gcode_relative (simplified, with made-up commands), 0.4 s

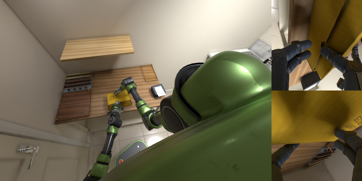R 616 -224 94, 33 57 -75, -35 81 47, 65, tips 0 -42 146, 12 41 147, -12 40 146. L 476 -164 86, 39 -46 -80, 85 -17 51, 16, tips 0 16 144, 12 -18 146, -12 -18 147. Base. Head -37 56. Camera 88 -42 919, 44 -34 -83, -61 -79 0

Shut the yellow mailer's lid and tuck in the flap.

T1 G91 G1 X-1.0 Y0.2 Z-5.2 A0.0 B0.0 C0.0 S51.1
T2 G91 G1 X-25.2 Y9.2 Z18.2 A0.0 B0.0 C0.0 S23.8
T2 M100 (thumb) 0.0 -2.4 0.0
